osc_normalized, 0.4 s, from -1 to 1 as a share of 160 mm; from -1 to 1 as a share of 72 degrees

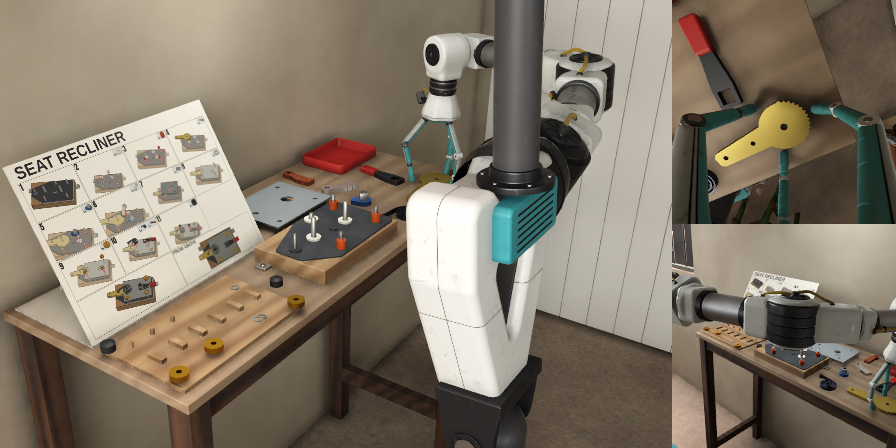R 469 -696 12, 0 0 -100, -83 -56 0, 93, tips 0 -53 199, 46 27 199, -46 27 199. Base. Camera -307 791 708, 52 -73 -44, -81 -58 1

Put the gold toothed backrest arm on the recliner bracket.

[-0.001, 0.003, 0.003, 0.000, 0.000, 0.000, 0.00, 0.000, 0.033, 0.000, -0.027, -0.020, 0.000, 0.027, -0.020, 0.000, 0.000, 0.000, 0.000]
